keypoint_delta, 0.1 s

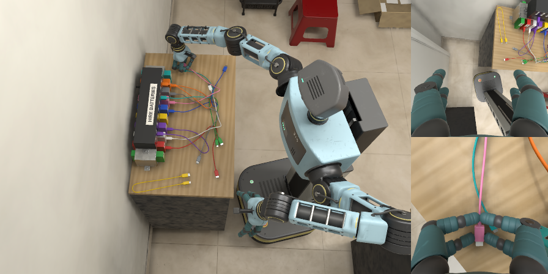R -111 1627 1078, 20 97 -14, -58 0 -81, 0, tips 19 -6 108, 19 7 108, -19 15 108, -19 -15 108. L 116 1281 284, -33 93 14, -1 -15 99, 112, tips 19 66 131, 19 -66 131, -19 -66 131, -19 66 131. Base. Camera 2435, -1 92 40, 100 1 0

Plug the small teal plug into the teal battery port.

R501487500500500498500500498t500500500i500499499m500499499r500501499 L501500500500500499500500499 B500500500
